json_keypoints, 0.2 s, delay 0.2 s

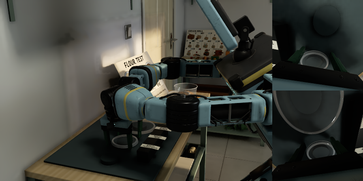R 597 19 833, 2 13 -99, -96 29 2, 82. L 627 121 833, -4 -13 -99, 96 -29 0, 82. Base. Camera 467 1183 1370, 8 -96 -28, -100 -7 -3
{"right": {"points": [593.8, 3.2, 952.0, 645.7, 4.3, 832.3, 547.8, 33.9, 833.9]}, "left": {"points": [632.2, 137.4, 952.0, 675.9, 106.5, 833.1, 578.2, 136.5, 833.3]}, "base": [0.0, 0.0, 0.000]}

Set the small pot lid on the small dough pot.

{"right": {"points": [594.8, 11.8, 944.9, 645.2, 13.8, 825.6, 552.1, 42.0, 826.5]}, "left": {"points": [629.0, 128.8, 945.4, 670.5, 98.5, 826.5, 577.5, 127.1, 826.6]}, "base": [-0.2, -0.1, 0.000]}
